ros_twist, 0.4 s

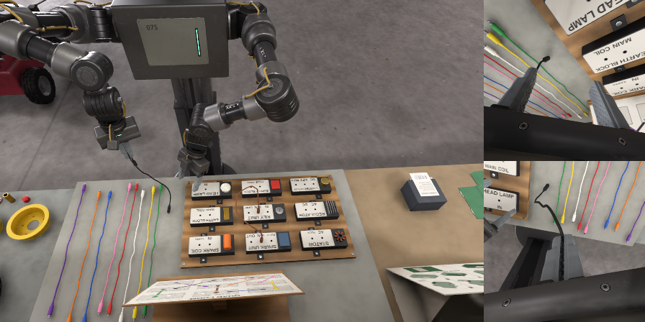R 470 -146 335, 0 0 -100, 42 -91 0, 3. L 460 14 153, 27 -29 -92, 73 69 0, 70. Base. Camera 1060 174 1032, -61 3 -79, 5 100 0

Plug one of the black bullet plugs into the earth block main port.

right_twist: {linear: {x: -0.002, y: 0.002, z: 0.013}, angular: {x: 0.00, y: 0.00, z: 0.00}}
right_gripper: {position: 0.000}
left_twist: {linear: {x: 0.012, y: -0.174, z: -0.153}, angular: {x: -0.02, y: -0.02, z: 0.07}}
left_gripper: {position: 0.069}
cmd_vel: {linear: {x: 0.000, y: 0.000}, angular: {z: 0.000}}
